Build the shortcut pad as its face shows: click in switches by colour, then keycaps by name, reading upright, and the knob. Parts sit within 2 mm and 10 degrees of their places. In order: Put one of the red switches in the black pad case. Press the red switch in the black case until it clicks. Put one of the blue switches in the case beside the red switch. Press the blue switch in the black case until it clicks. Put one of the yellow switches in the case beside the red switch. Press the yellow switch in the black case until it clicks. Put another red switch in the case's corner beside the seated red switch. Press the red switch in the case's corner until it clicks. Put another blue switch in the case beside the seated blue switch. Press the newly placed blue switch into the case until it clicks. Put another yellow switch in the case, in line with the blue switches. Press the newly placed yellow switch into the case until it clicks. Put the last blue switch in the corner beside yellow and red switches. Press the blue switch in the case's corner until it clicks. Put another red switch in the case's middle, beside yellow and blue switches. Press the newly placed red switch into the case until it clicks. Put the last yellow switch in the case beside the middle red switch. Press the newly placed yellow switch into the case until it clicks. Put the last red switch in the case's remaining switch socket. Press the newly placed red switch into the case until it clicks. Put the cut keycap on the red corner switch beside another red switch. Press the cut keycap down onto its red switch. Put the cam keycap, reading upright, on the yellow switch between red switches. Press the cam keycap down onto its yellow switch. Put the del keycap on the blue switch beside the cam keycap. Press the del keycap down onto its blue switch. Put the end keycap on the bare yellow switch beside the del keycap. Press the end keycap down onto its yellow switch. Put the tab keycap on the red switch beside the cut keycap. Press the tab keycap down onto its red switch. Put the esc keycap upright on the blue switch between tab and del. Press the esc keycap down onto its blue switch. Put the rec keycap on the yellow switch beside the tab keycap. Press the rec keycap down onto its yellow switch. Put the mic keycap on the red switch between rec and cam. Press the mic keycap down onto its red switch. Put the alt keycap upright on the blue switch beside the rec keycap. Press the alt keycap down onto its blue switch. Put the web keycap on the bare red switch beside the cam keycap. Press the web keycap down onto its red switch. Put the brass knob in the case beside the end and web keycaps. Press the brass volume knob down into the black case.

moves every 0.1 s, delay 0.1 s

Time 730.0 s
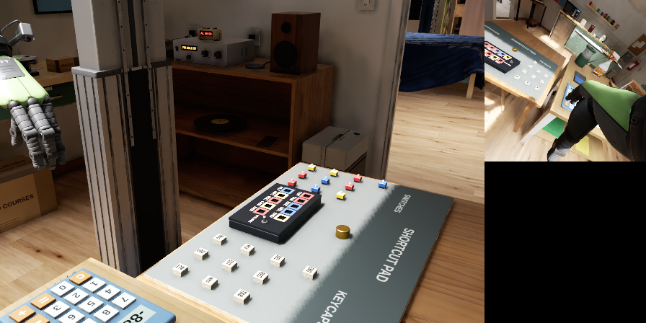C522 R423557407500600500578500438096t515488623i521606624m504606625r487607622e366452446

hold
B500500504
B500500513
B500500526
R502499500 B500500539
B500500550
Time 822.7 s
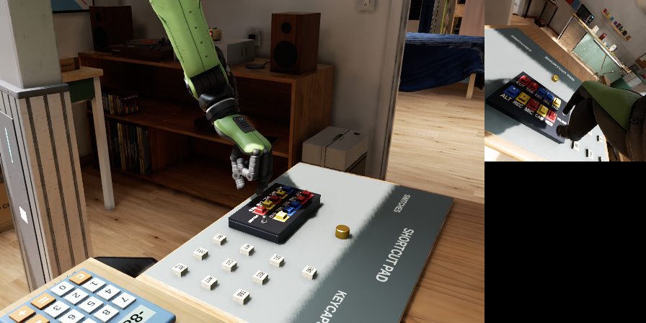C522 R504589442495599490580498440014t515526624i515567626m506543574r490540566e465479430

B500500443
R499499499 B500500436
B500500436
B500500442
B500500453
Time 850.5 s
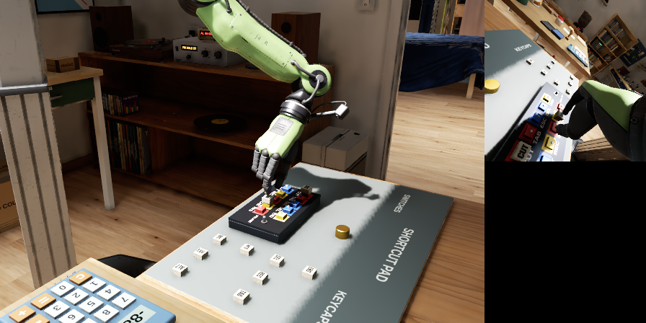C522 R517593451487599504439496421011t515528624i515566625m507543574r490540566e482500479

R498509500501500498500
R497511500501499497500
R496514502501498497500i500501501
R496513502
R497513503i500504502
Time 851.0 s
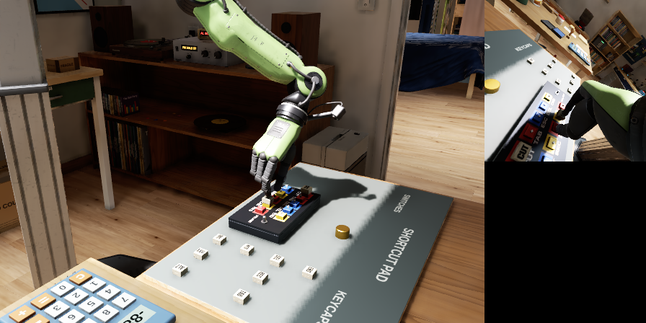C522 R517595451491600504440498420010t515528624i515563624m507543574r490540566e481501479

Ri499506503
Ri499507503
R498512503502499500500t500498500i499509503
R498505503500499501500i499510503
R498497503499498503500t500499500
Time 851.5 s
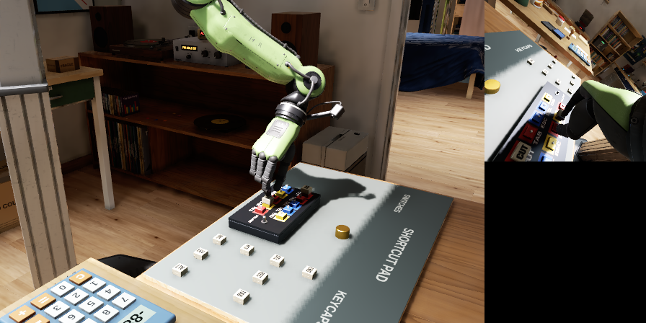C522 R517594451491600503440497420010t515528625i515562624m507543574r490540566e479502478

R498489497500493504500i499510502
R501483493502487504500i500502500
R500486487503484503500i500496499
R500494482503482501500i500495498
R501499479502482501500
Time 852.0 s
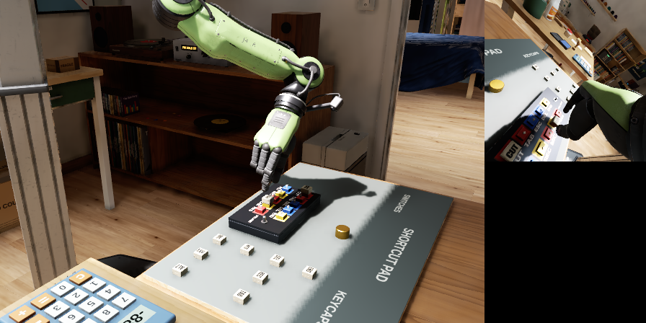C522 R516589448485599502455495411016t515527625i515571627m507543574r490540566e470506471

R501501479502482500500
R500501479502482500500
R499501479501482500500
R500501479501482500500
R500502480500482500500
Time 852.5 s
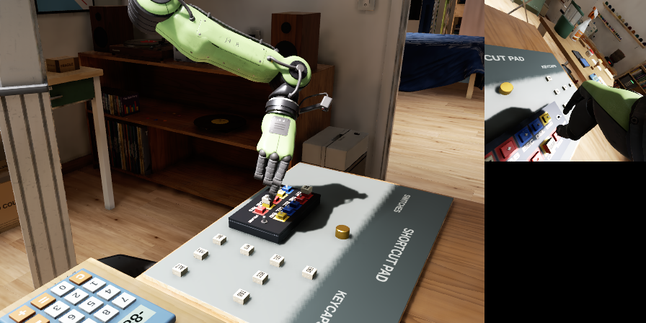C522 R516589436483599499488497401014t515527625i515567625m507543574r490540566e461507461

R500502480500483500500
R500502480500483500500
R500502480500482500500
R500501480499482499500
R499501480499482499500
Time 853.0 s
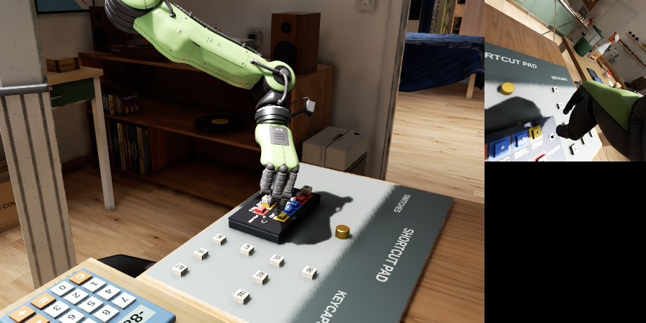C522 R516590425484599494522498402014t515527625i515567625m507543574r490540566e454505452

R499501480499482500500
R500502480499482500500
R500502480499482500500
R499505481500482499500
R499508482500483499500
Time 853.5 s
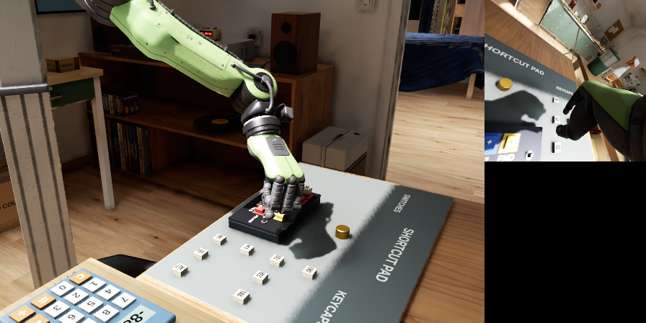C522 R516591414487598487553496415014t515527625i515567625m507543574r490540566e448501444

R500512485501483500500
R500516489501482500500
R500517494502483499500
R500516498502485498500
R500509500501491499500
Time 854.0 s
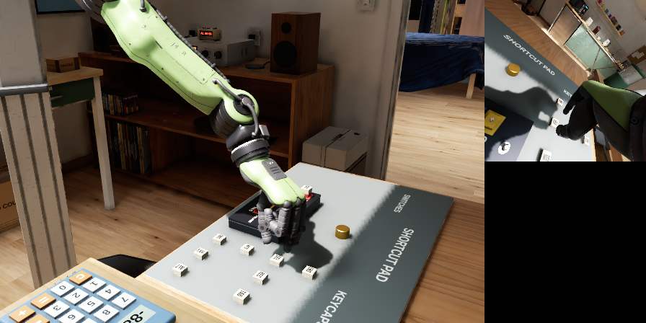C522 R516598407493599486578497437014t515527625i515567625m507543574r490540566e448501444

R500502500
hold
hold
R501508499t500505500i500496500
R501515499500499501500
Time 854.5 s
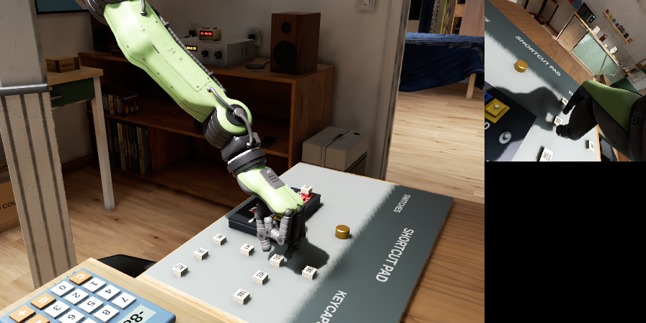C522 R516601407495599486583497444014t515527625i515567625m507543574r490540566e450502445

R501512501t500505500i500496500
R501504501t500505500i501495500
R499502500500500500500t501506500
Rt502503500i500499500
Rt502505498i500496498m500500499r500500499
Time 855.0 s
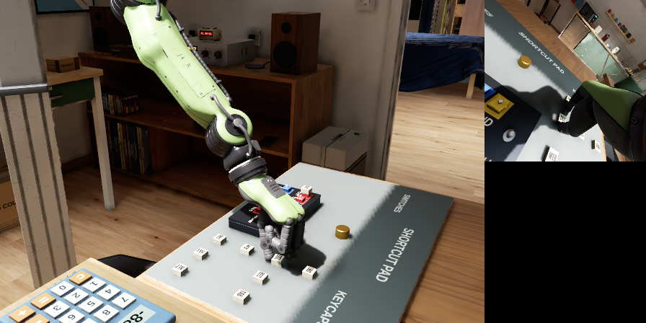C522 R516605407494599486583497445006t514532625i516562626m507543574r490540566e457503452

R500502499t502508497i501493497m500500497r500500497
Ri501493498
R500500498m500500497r500500497
R500494498m500500497r500500497
R501487498499499499500m500500497
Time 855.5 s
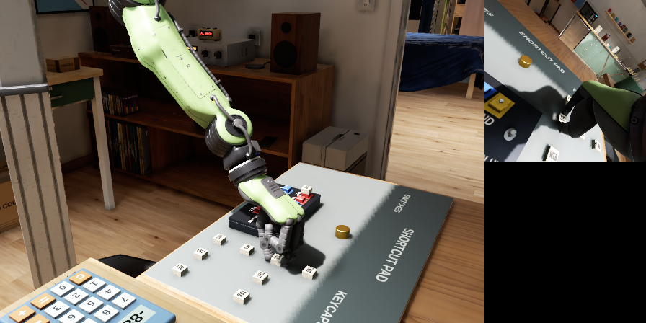C522 R516605407494599486583498444005t514533624i516562625m507543571r490541562e457504452

R501480499498499499500m500500497r500500497
R500475503t500505499i500495499m500500497r500501498
R501473511498500500500t500504499i500496499m500501498
R504473519r500501500
R507477530m500500501r500500501
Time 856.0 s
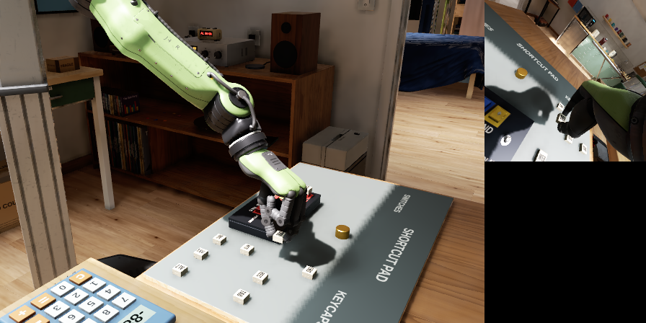C522 R517593410494598483584495445006t514533624i515562625m507544566r490541559e445499439

R509481540
R510484545502501500500
R509485545502501501500
R508487540502501501500
R507490534
